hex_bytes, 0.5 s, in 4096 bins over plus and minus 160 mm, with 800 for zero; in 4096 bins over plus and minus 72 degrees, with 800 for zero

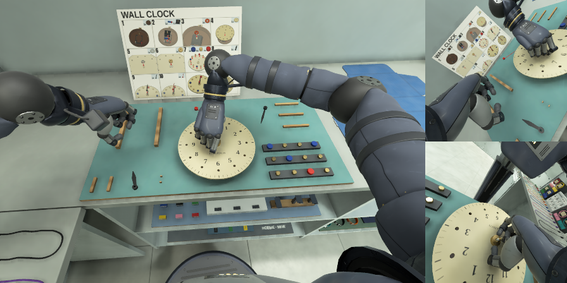R 8 471 342, -1 100 0, -20 0 -98, 15, tips 17 26 106, 17 68 108, 6 43 74, -10 40 66, -21 39 59. L -220 379 305, 0 100 0, -36 0 -93, 11, tips 17 -29 107, 18 -65 108, 7 -44 74, -10 -41 66, -21 -39 60. Camera 518, 0 80 60, 100 0 0

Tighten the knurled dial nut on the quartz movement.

8047FE8017FF808826ED581083F7FF8077AE7F6800800800800800800800800800800800800800800800E29800800800800800800800800800800800800800800800
